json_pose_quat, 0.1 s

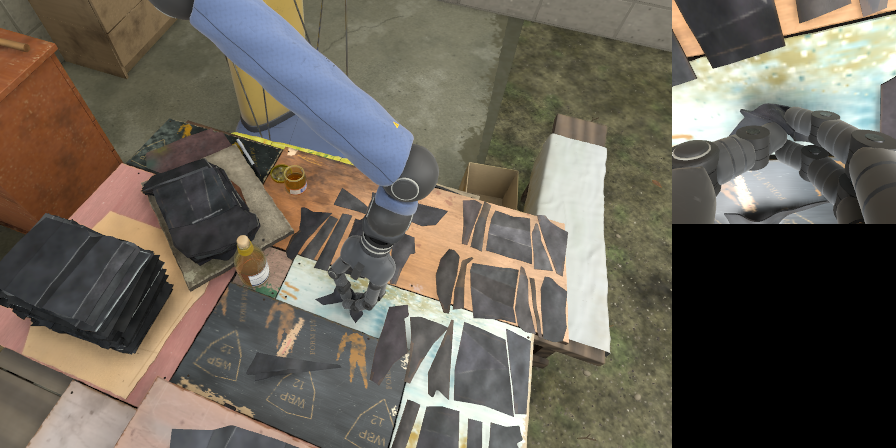R 919 -463 755, -1 -28 -96, 96 26 -9, 0, tips 0 -9 175, 15 9 179, -15 3 176. Camera 1190 -716 1651, -41 32 -85, 62 78 0
{"arm": {"position": [0.919, -0.463, 0.755], "rotation": [0.082, 0.597, 0.790, -0.118], "gripper": 0.000, "thumb": [0.000, -0.009, 0.175], "index": [0.015, 0.009, 0.179], "middle": [-0.015, 0.003, 0.176]}}

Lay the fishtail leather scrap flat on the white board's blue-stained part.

{"arm": {"position": [0.916, -0.466, 0.749], "rotation": [0.092, 0.595, 0.795, -0.069], "thumb": [0.000, -0.013, 0.175], "index": [0.015, 0.010, 0.177], "middle": [-0.015, 0.011, 0.177]}}
